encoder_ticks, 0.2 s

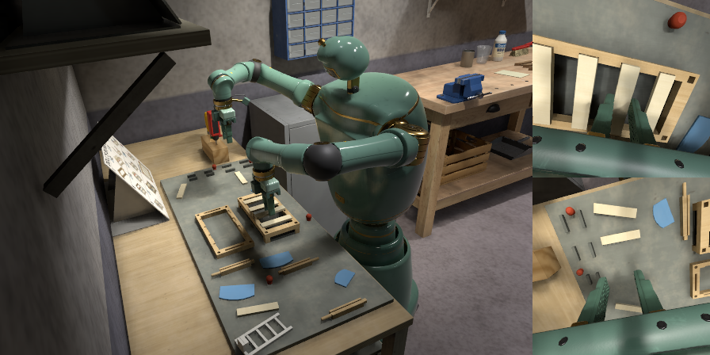R joints 139 63 -111 114 -110 115 -169, 458 -312 197, 0 0 -100, 0 100 0, 36. L joints 115 14 -106 103 -109 94 -122, 448 24 63, -4 7 -100, 0 100 7, 21. Torso joints 215. Base. Camera 852 992 763, -33 -81 -48, -91 41 -7
3625,2767,789,3344,797,3356,121,36,3353,2202,843,3220,809,3122,660,21,215,0,0,2048

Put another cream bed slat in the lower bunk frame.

3625,2767,789,3343,797,3356,121,36,3351,2200,842,3215,808,3119,658,0,215,0,0,2048
